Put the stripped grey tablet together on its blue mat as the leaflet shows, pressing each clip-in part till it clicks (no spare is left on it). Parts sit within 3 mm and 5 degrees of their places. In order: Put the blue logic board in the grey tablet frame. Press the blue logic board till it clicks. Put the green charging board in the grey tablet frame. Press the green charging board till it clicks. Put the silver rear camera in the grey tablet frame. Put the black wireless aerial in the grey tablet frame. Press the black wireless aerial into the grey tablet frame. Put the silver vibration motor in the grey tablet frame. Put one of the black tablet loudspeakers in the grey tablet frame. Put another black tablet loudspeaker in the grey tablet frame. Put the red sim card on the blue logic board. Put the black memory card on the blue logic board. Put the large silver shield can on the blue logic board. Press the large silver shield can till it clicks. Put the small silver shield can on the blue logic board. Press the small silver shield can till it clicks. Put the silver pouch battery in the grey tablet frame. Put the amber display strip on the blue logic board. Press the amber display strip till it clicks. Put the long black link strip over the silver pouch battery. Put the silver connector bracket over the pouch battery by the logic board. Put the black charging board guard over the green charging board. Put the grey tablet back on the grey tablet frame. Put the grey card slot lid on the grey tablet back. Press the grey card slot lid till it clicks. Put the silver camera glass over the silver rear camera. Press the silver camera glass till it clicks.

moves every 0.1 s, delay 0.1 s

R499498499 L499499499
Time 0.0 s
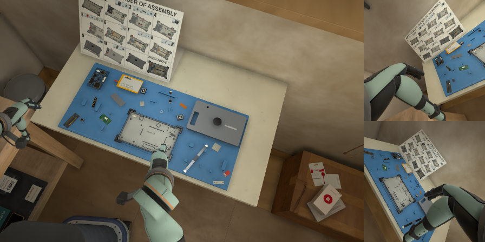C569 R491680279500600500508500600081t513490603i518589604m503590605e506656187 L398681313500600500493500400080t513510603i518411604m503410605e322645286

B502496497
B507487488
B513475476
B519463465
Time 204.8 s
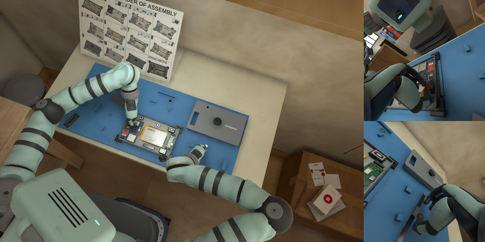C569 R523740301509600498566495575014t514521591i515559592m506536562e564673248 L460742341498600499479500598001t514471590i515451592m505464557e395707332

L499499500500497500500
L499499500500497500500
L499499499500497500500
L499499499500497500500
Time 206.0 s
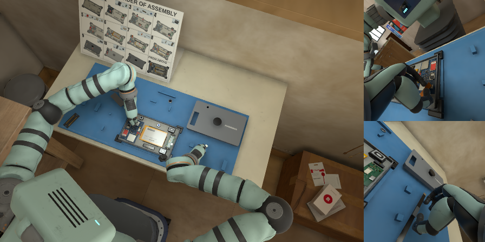C569 R523740301509600498566495575014t514521591i515559592m506536562e564673248 L460743341499600499468500595001t514471590i515451592m505464557e393708331

L499499499500497500500
L499499499500497500500
L499499499500498500500
L499499499500498500500
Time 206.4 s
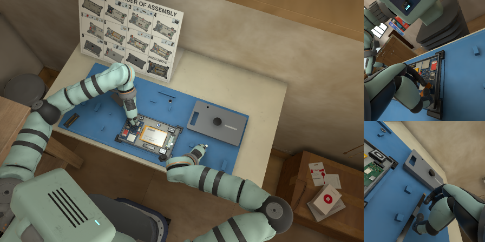C569 R523740301509600498566495575014t514521591i515559592m506536562e564673248 L460743341499600499464501593001t514471590i515451592m505464557e391709331

L499499499500497500500
L499498499500497500500
L499498500500497500500
hold
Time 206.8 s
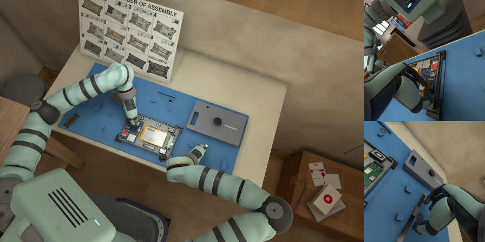C569 R523740301509600498566495575014t514521591i515559592m506536562e564673248 L460743341499600499460501592001t514471590i515451592m505464557e391709331

L499499499501498500500
L499499499501497500500
L500498499500497499500
L500498499500497499500
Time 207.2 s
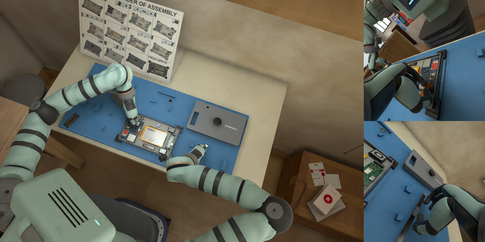C569 R523740301509600498566495575014t514521591i515559592m506536562e564673248 L460743341499600499457500590001t514471590i515451592m505464557e390709331

L499499499500497500500
L499499499500498500500
L499499499500498500500
L499499499500497500500
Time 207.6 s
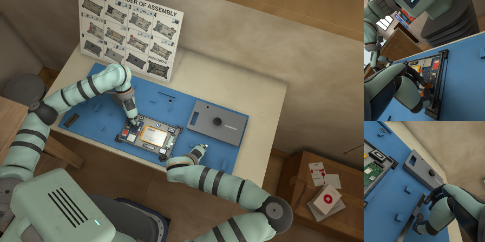C569 R523740301509600498566495575014t514521591i515559592m506536562e564673248 L460743341499600499453500588001t514471590i515451592m505464557e388710331

L499499499500497500500
L499498499500498500500
L499498499500498500500
L499499499500497500500
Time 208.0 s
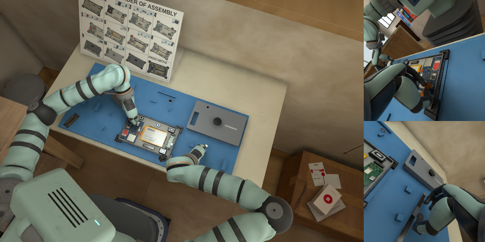C569 R523740301509600498566495575014t514521591i515559592m506536562e564673248 L460743341499600499450500586001t514471590i515451592m505464557e387710331

L499499499500497500500
L499498499500497500500
L499498499500497499500
L500499499500498499500
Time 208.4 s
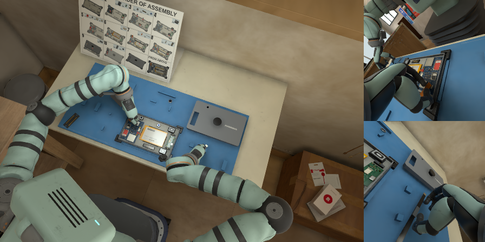C569 R523740301509600498566495575014t514521591i515559592m506536562e564673248 L460743341499600499446500584001t514471590i515451592m505464557e386711331

L500499499500498500500
L499499499500497500500
L499499499500497500500
L499498500500498500500
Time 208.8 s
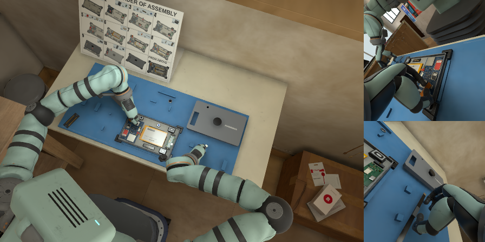C569 R523740301509600498566495575014t514521591i515559592m506536562e564673248 L460743341499600499443501582001t514471590i515451592m505464557e385711331

L500498500500498500500
L500499499501497500500
L499499498501497500500
L499498499500497500500
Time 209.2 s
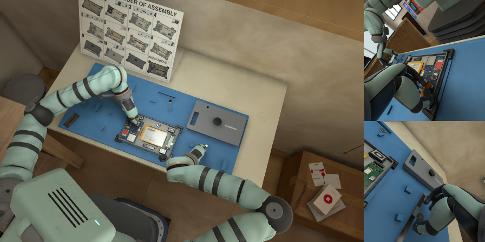C569 R523740301509600498566495575014t514521591i515559592m506536562e564673248 L460743341499600500440500580001t514471590i515451592m505464557e385712330

L499499500500497500500
L499499499500498500500
L499499499500498500500
L500499499500497500500
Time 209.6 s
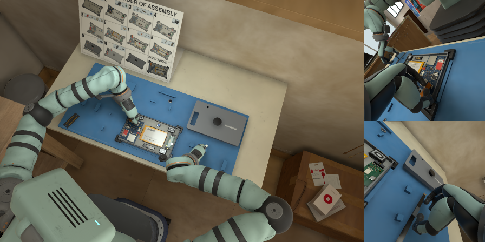C569 R523740301509600498566495575014t514521591i515559592m506536562e564673248 L460743341499600499436500577001t514471590i515451592m505464557e383712330

L500498499500497499500
L499498499500497499500
L499499499500498500500
L500499499500498500500
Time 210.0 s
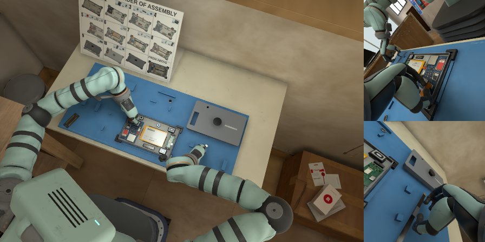C569 R523740301509600498566495575014t514521591i515559592m506536562e564673248 L460743341500600499433500574001t514471590i515451592m505464557e382712330

L500498499500497500500
L499498499500497500500
L499499499500498500500t501499500
L500499499500498500500
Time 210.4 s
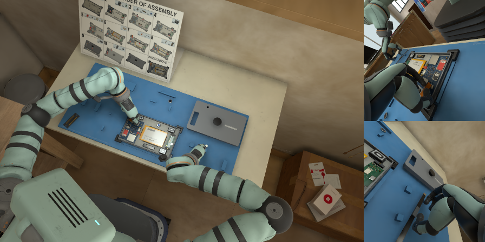C569 R523740301509600498566495575014t514521591i515559592m506536562e564673248 L460743341500600499430500572001t514471590i515451592m505464557e382713330

L500498499500497500500
L499498499500497500500
L499499499501497500500
L499499500501497500500
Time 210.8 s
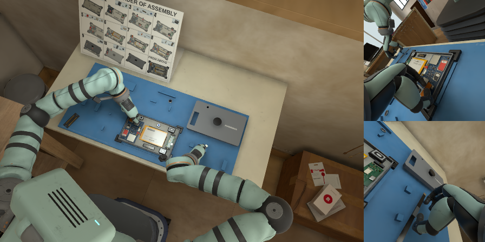C569 R523740301509600498566495575014t514521591i515559592m506536562e564673248 L460743341500600500427500568001t515471590i515451591m505464557e381713330

L499499499500498500500
L500499499500498500500t500498499
L500499499500497500500
L499498499500497499500
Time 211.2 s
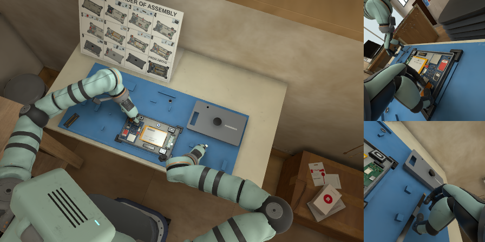C569 R523740301509600498566495575014t514521591i515559592m506536562e564673248 L460743341499600500425500566001t515471590i515451591m505464557e380713330

L499498499500497499500
L500499499500498500500
L500499499500498500500
L500498499500497500500
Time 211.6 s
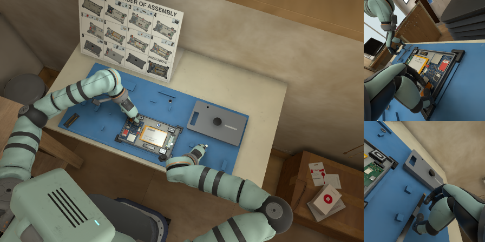C569 R523740301509600498566495575014t514521591i515559592m506536562e564673248 L460743341500600499422500563001t515471590i515451591m505464557e379714329

L499498499500497500500
L499499499500497500500
hold
L499499500500498500500
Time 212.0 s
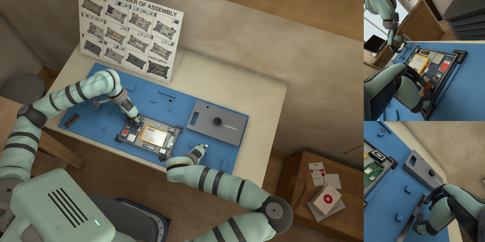C569 R523740301509600498566495575014t514521591i515559592m506536562e564673248 L460743341500600499420500559001t515471590i515451591m505464557e378714329

L499499500500497500500
L500498499501497500500
hold
hold
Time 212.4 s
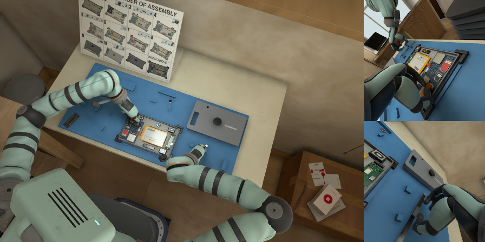C569 R523740301509600498566495575014t514521591i515559592m506536562e564673248 L460743341500600500417500556001t515471590i515451591m505464557e377714329

L499499499
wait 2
L499498499500499500500
L500498499500498500500
L500499499500497500500
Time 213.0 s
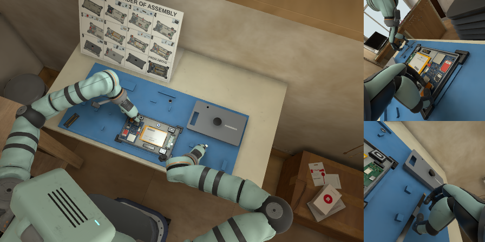C569 R523740301509600498566495575014t514521591i515559592m506536562e564673248 L460743341500600500417500555001t515471590i515451591m505464557e377714329

L499499499500497500500
L499498499500497500500
L500498499500498499500
L500499499500498499500
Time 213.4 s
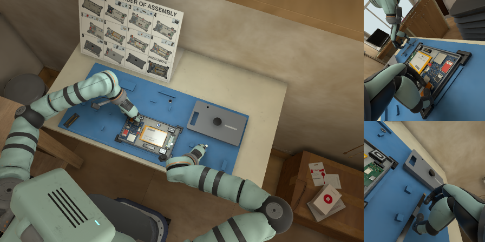C569 R523740301509600498566495575014t514521591i515559592m506536562e564673248 L460743341500600500414500552001t515471590i515451591m505464557e376714329

L500499499500497500500
L500499499500497500500
L499498499500498500500
L499498499500498500500
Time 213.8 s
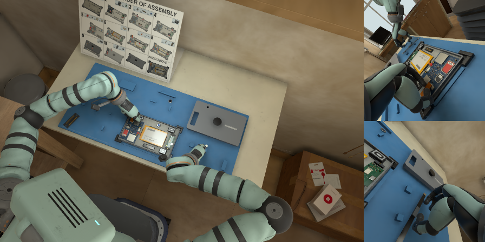C569 R523740301509600498566495575014t514521591i515559592m506536562e564673248 L460743341500600500412500548001t515471590i515451591m505464557e375714328

hold
L499499499500499500500
hold
hold
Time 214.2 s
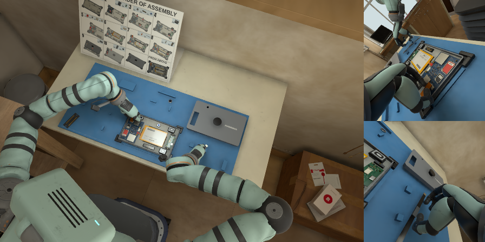C569 R523740301509600498566495575014t514521591i515559592m506536562e564673248 L460744341500600500412500547001t515471590i515451591m505464557e375715328

L500500500501502500500
L500502500501503500500
L500501499500502500500
hold
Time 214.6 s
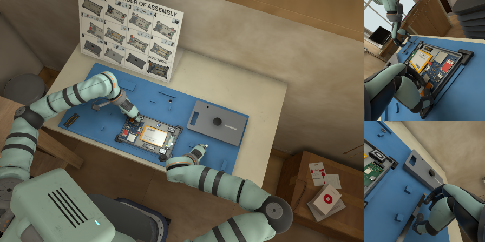C569 R523740301509600498566495575014t514521591i515559592m506536562e564673248 L461744342500600500413500549001t515471590i515451591m505464557e376715328

L499499499t500499500i500501500
Lt500501500i500499500
Lt500502500
Lt500503500i500498500
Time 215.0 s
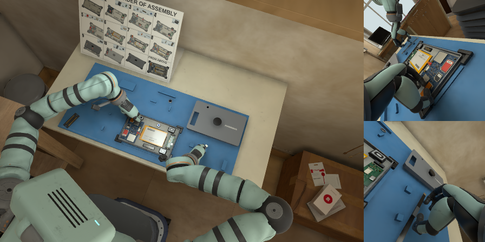C569 R523740301509600498566495575014t514521591i515559592m506536562e564673248 L460744342500600500413500549001t515471590i515451591m505464557e376715328

Lt500503500i500497500
Lt500503501
Lt500503501
Lt500503501
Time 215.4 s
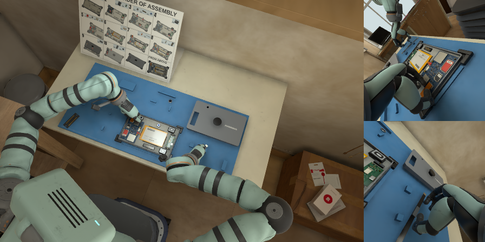C569 R523740301509600498566495575014t514521591i515559592m506536562e564673248 L460744342500600500413500549004t515473590i515448591m505463557e376715328

L499496499t500503501e503503500
L499495499t500503501
L499496499t500501500m500500502
Lt500499500m500500503
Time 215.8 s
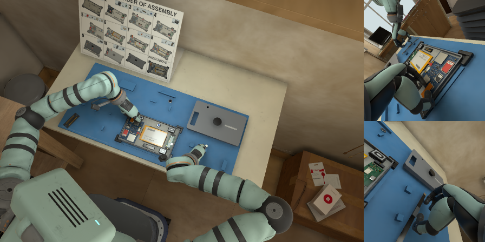C569 R523740301509600498566495575014t514521591i515559592m506536562e564673248 L460743342500600500413500549007t515476591i515448592m505464557e376715328

L500498499m500500504
Lm500500503
Li499499500m500500502
hold
Lm500500501
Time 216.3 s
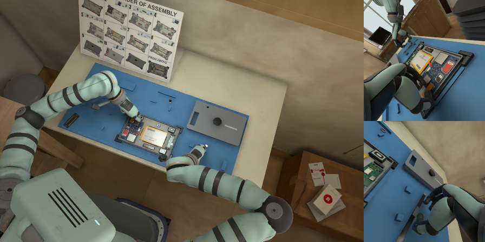C569 R523740301509600498566495575014t514521591i515559592m506536562e564673248 L460743342500600500413500549007t515474591i515447592m505464562e376715328

hold
L500499499
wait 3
L500498501t500496500i501505500
L501498502
Lt500496500i501505500
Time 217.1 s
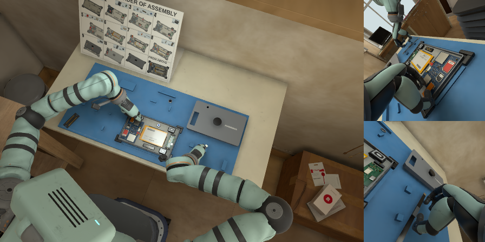C569 R523740301509600498566495575014t514521591i515559592m506536562e564673248 L461743342500600500413500549004t515473591i515449592m505464562e376715328

L500499500t500497500
L499502500t500501499i500502499
L499506499t500498498i500504498m500500498
L499507499t500501500i500501500m500499500
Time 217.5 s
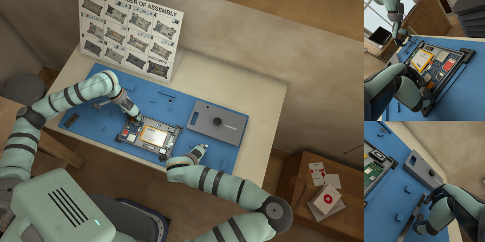C569 R523740301509600498566495575014t514521591i515559592m506536562e564673248 L461745342500600500413500549000t515470590i516453590m505464562e377716328

L499507499t500498500i500501500
Lt501497500i501503500m500500498
Lt501496499
Li500503500m500500497
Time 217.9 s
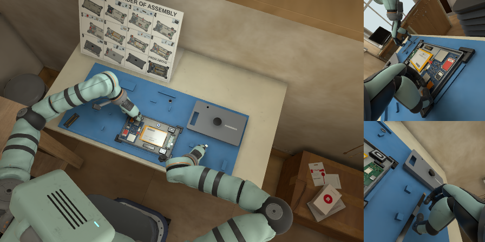C569 R523740301509600498566495575014t514521591i515559592m506536562e564673248 L461745342501600500413500549000t514469588i517455589m505463560e377716328

Lm500500498
L498501500t500500501i499499501m500500499
L498495500t500502502i499496502m500500502
L499491500t500504503i499494503m500500502
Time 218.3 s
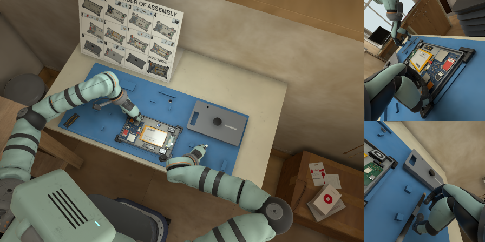C569 R523741301509600498566495575014t514521591i515559592m506536562e564673248 L461745342500600500413500549000t515467588i516455590m505463559e377716328

L499489499m500500502
L499492498m500500502
hold
Lm500500502
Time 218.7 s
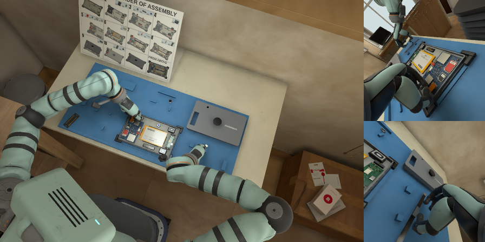C569 R523740301509600498566495575014t514521591i515559592m506536562e564673248 L461742342500600500413500549001t515471590i515451592m505463561e377714329

hold
L500498499500501500500t500497500i500503500
L500498499500506500500t500497499i500502499m500500499
L499499499500513500500t500498500i500502500m499500500
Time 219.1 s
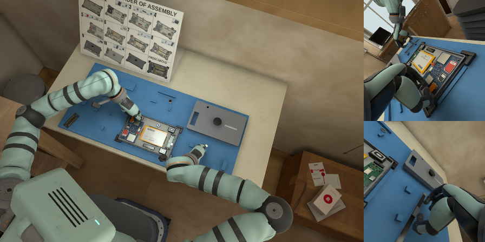C569 R523740301509600498566495575014t514521591i515559592m506536562e564673248 L461742342500600500415500553000t515469590i515452592m505463562e378714329

L499500499500522500500t500499499i500502499m499500500
L500500499500529500500t501497499i501503499m500500498
L500499498500531500500t500501500i500501500m501500500
L500499498501529500500t500499499i500502499m501500500
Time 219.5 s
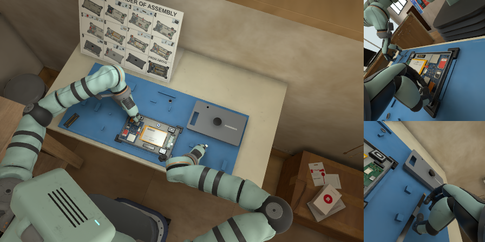C569 R523740301509600498566495575014t514521591i515559592m506536562e564673248 L461742342500600500442501582000t515467589i516454591m505464561e386711331

L500499498501522500500t500501501i500499501m500500502
L499499499500514501500i500499501
L499502499500507501500
L499505499
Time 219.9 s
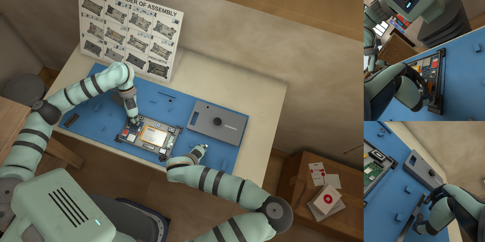C569 R523740301509600498566495575014t514521591i515559592m506536562e564673248 L461743342500600500463500593000t515468590i516453592m505464563e392709331

L499506499
L499505499
L499506499
L499508500
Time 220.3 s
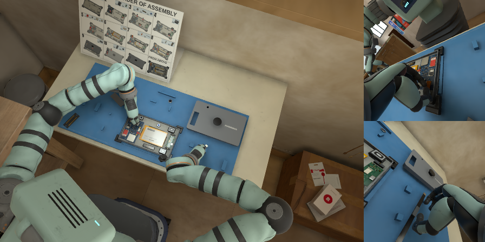C569 R523740301509600498566495575014t514521591i515559592m506536562e564673248 L461745342500600500464500593000t515468590i516454591m505464563e392710331

L499508500t500501501
Lt500498500i500501500m500500499
Lt500496499i500503499m500500497
L499506500i500504499m500500498
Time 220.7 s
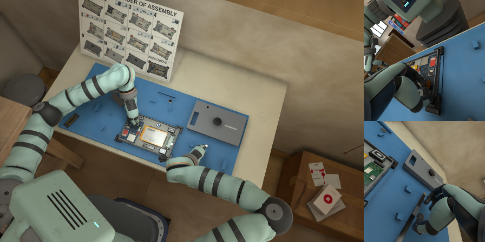C569 R523740301509600498566495575014t514521591i515559592m506536562e564673248 L461745342500600500464500593000t515468589i516454590m505464562e393710331

L499501500t500498500i500502500
L498495500t500502502i499498502m500500501
L498491500t500504503i499496503m500500502
L499489499i499496502
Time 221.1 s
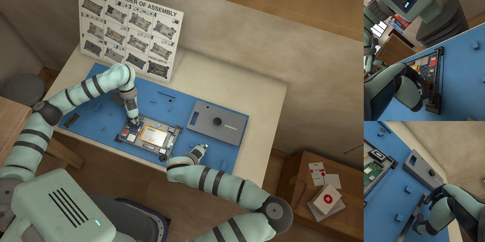C569 R523741302509600498566495575014t514521591i515559592m506536562e564673248 L461744342500600500464500593000t515467589i516454590m505464561e392710331

L499492498
L499496498
hold
hold
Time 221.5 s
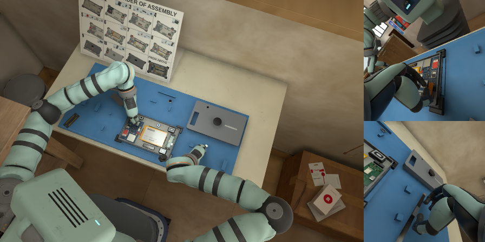C569 R523740301509600498566495575014t514521591i515559592m506536562e564673248 L461742342500600500464500593000t515469591i515451592m505464562e392708332

L501502503t500499500i500501500
L503505506
L502505504
L500504501i500501500
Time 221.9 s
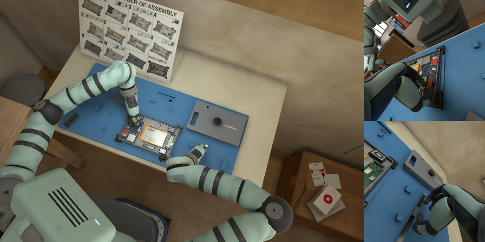C569 R523740301509600498566495575014t514521591i515559592m506536562e564673248 L462744344500600500464500593000t515469591i515452592m505464562e394709331

L499502500
hold
L499501500501499500500
L498500500500497500500
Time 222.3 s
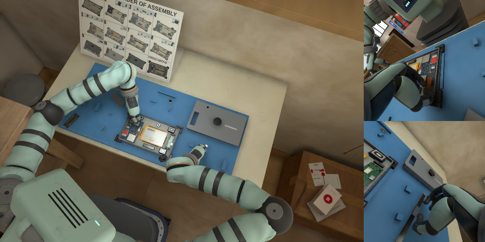C569 R523740301509600498566495575014t514521591i515559592m506536562e564673248 L462744344500600500463500593000t515469591i515452591m505464562e394709331

L497500501500496500500
L498500500500497500500
hold
L498500499i500500501
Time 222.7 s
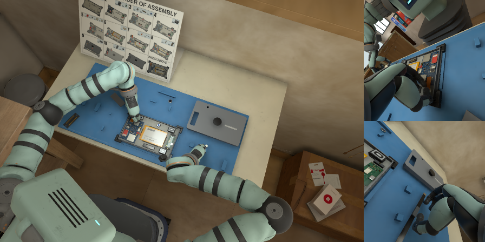C569 R523740301509600498566495575014t514521591i515559592m506536562e564673248 L462744344500600500459500591000t515469590i516453591m505464562e393709331

L498498498
L497496496
L497498494
L498500493
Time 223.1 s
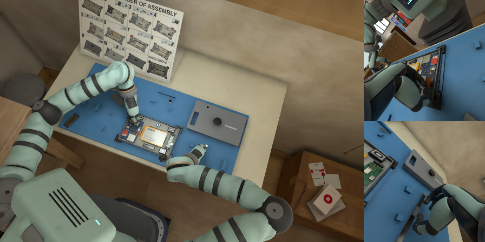C569 R523740301509600498566495575014t514521591i515559592m506536562e564673248 L461744344500600500459500591000t515468591i516453592m505464562e392709331

L499502495
L499505498i500499500
L499506499
L499508499
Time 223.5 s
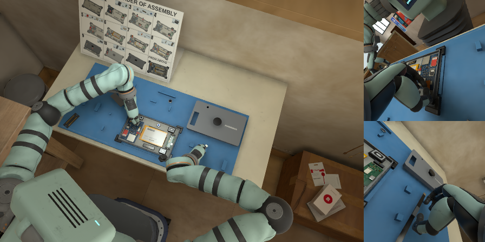C569 R523740301509600498566495575014t514521591i515559592m506536562e564673248 L461745342500600500459500591000t515468590i516454590m505464562e391710331

Li499498502
Li499499501
Lt500497499i500502500m500500498
Lt501496499
L499502500t501498500i500501501
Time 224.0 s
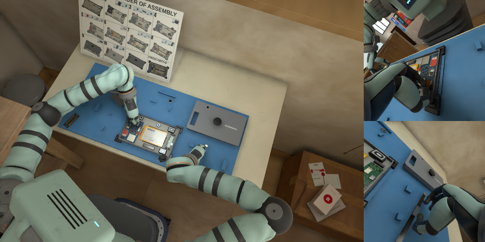C569 R523740301509600498566495575014t514521591i515559592m506536562e564673248 L461745342500600500459500591000t514468589i516454589m505464562e391710331

L498496500t500502502i499498503m500500501
L498492500t500504502i499496503
L499489499i499496502
L499491499
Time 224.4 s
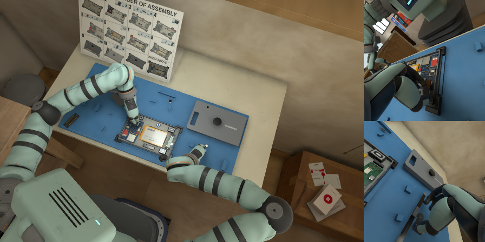C569 R523741302509600498566495575014t514521591i515559592m506536562e564673248 L461743342500600500459500591000t515469590i515453591m505464562e391709331

hold
hold
hold
L499499499500492500500t500503501i500498500
